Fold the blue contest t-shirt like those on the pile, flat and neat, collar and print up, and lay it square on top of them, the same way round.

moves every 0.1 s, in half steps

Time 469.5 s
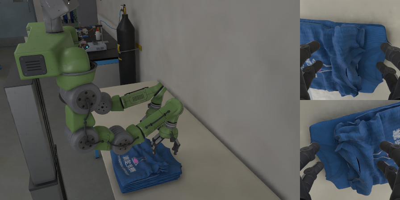C527 R516701498482598497403481484095t519444647i518555647m482556647r482444647e466653456 L499702542483598494592519534096t519556647i518444647m482444647r482556647e435651534

R465518491497512512500t500499500i500502500m500502500r500498500 L466518489494500511500t500501499i500498499m500498499r500502499
R465518491497512512500t500493500i500507500m500507500r500493500 L466518489496500511500t500507499i500493499m500493499r500507499
R466518493499512512500t500489499i500511499m500511499r500489499 L465520490497500512500t500511500i500489500m500489500r500511500
R473520494500508509500t500487500i500515500m500515500r500485500 L474520492498500510500t500512501i500485500m500485500r500515500
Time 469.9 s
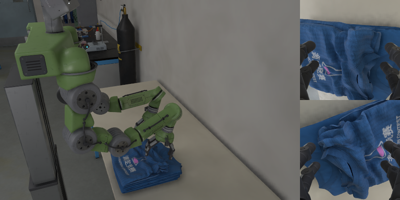C527 R509706497473596498404473493114t519435647i518565647m482565647r482435647e463655454 L492706540474596490590528533116t519566647i518434647m482434647r482566647e432651534

R483522497501506506500i500512499 L483520492498500505500
R488522499500504504500t500494500m500506500r500494500 L489522494497500503500t500506500
R488522499500504504500 L489522496497500503500
R488522499500504504500 L489522496500500504500
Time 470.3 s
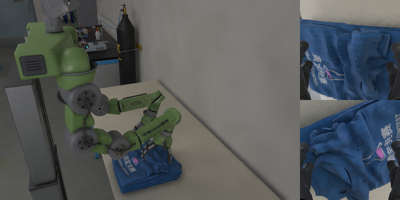C527 R506711496469595499405469496126t519426647i518574646m482574647r482426647e462658453 L489711539471595489589531533126t519574647i518426646m482426646r482574647e431653534

R488522499500504504500 L489522496500500504500
R488522499500506504500 L488522497499500503500
R488520499 L488520497499500503500
R492512497501502502500 L492512497499500503500
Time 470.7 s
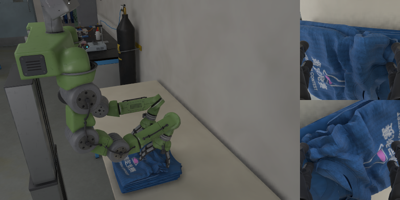C527 R504716496466594500406466499126t519426647i518574646m482574647r482426647e462660452 L487716539468594488588534533126t519574647i518426646m482426646r482574647e431656533

hold
hold
hold
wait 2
R497504499 L497504499
